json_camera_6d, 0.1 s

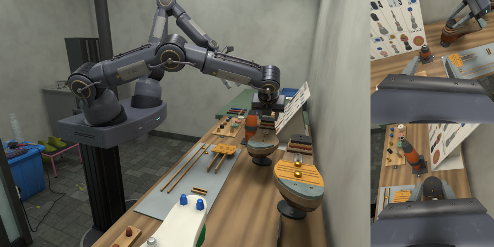R 330 -28 889, 30 50 81, 90 13 -41, 48. L 232 -186 1076, 48 85 -21, -71 24 -66, 70. Base. Camera 1249, -2 -94 -33
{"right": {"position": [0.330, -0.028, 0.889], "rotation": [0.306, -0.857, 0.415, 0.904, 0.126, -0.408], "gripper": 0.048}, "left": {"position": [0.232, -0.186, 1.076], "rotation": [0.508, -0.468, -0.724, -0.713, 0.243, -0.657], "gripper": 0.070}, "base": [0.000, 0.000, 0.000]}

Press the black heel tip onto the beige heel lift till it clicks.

{"right": {"position": [0.330, -0.031, 0.889], "rotation": [0.301, -0.858, 0.417, 0.908, 0.124, -0.401], "gripper": 0.070}, "left": {"position": [0.226, -0.169, 1.057], "rotation": [0.460, -0.452, -0.764, -0.772, 0.222, -0.596], "gripper": 0.107}, "base": [0.000, 0.000, 0.000]}
